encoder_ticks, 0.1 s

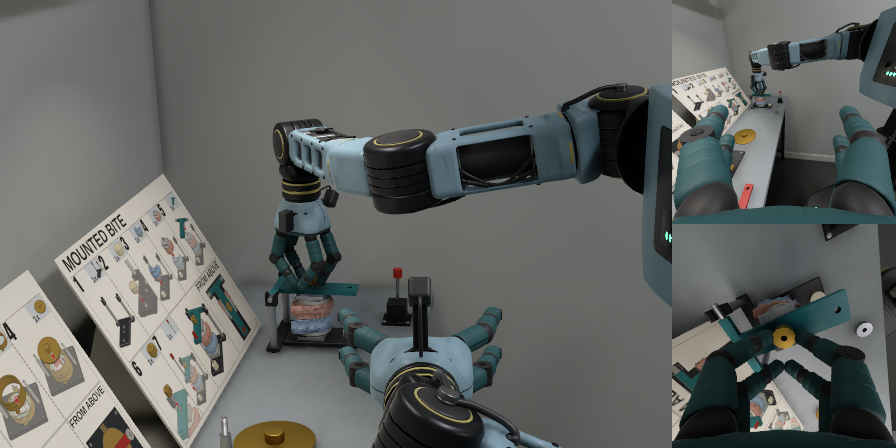R joints 81 13 92 71 -81 -87 146, 390 -623 113, 0 0 -100, -64 76 0, 19, tips 18 -17 131, 19 18 131, -19 8 128, -19 -8 128. L joints 38 23 -22 86 -60 92 -156, 450 42 298, -34 -94 -7, -94 34 0, 112, tips 19 66 131, 19 -66 131, -19 -66 131, -19 66 131. Torso joints 749. Base. Camera 754 843 679, -26 -92 -30, -96 28 -3
2966,2193,3095,2856,1127,1057,3705,19,18,-17,131,19,18,131,-19,8,128,-19,-8,128,2479,2309,1801,3031,1371,3090,275,112,19,66,131,19,-66,131,-19,-66,131,-19,66,131,749,0,0,2048

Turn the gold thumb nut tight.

2966,2202,3098,2840,1125,1062,3858,3,18,-6,127,19,2,125,-19,0,124,-19,1,125,2480,2308,1801,3031,1371,3090,276,112,19,66,131,19,-66,131,-19,-66,131,-19,66,131,749,0,0,2048
